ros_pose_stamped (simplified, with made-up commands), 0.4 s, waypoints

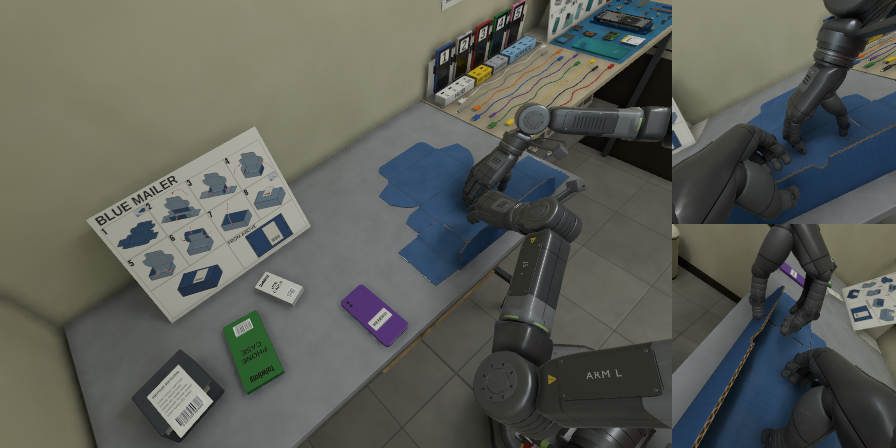R 517 -49 817, 1 0 -100, 12 99 0, 68, tips 15 5 124, 21 89 126, 4 88 125, -12 90 122, -28 91 109. L 451 29 861, 18 -26 -95, -98 1 -19, 27, tips 15 -27 124, 21 -70 126, 4 -69 125, -12 -70 122, -28 -72 109. Base. Camera 177 598 1575, 57 -31 -76, -62 -78 -14
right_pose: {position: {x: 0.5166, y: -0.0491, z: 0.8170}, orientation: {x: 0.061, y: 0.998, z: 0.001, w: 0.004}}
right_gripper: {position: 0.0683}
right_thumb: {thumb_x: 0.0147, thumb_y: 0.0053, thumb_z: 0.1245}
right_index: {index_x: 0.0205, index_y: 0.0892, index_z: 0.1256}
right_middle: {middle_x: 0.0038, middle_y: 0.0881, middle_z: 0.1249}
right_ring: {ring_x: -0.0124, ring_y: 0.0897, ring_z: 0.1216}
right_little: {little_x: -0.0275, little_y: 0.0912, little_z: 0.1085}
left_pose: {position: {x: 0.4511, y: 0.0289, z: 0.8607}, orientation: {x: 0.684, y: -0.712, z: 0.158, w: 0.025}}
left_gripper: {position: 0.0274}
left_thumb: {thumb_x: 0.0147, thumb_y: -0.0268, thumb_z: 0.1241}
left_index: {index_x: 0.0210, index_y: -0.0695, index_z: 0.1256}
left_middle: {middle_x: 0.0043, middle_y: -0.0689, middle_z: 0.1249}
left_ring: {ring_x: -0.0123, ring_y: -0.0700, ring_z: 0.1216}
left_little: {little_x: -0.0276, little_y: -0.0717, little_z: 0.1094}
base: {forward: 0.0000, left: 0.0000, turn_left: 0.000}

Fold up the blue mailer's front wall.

right_pose: {position: {x: 0.5139, y: -0.0514, z: 0.8062}, orientation: {x: 0.060, y: 0.998, z: -0.013, w: -0.002}}
right_gripper: {position: 0.0622}
right_thumb: {thumb_x: 0.0150, thumb_y: 0.0096, thumb_z: 0.1245}
right_index: {index_x: 0.0207, index_y: 0.0865, index_z: 0.1258}
right_middle: {middle_x: 0.0037, middle_y: 0.0879, middle_z: 0.1252}
right_ring: {ring_x: -0.0124, ring_y: 0.0904, ring_z: 0.1217}
right_little: {little_x: -0.0276, little_y: 0.0921, little_z: 0.1081}
left_pose: {position: {x: 0.4784, y: 0.0289, z: 0.8483}, orientation: {x: 0.685, y: -0.711, z: 0.154, w: 0.032}}
left_gripper: {position: 0.0134}
left_thumb: {thumb_x: 0.0169, thumb_y: -0.0321, thumb_z: 0.1229}
left_index: {index_x: 0.0210, index_y: -0.0691, index_z: 0.1249}
left_middle: {middle_x: 0.0043, middle_y: -0.0683, middle_z: 0.1249}
left_little: {little_x: -0.0275, little_y: -0.0714, little_z: 0.1094}
base: {forward: 0.0000, left: 0.0002, turn_left: 0.000}
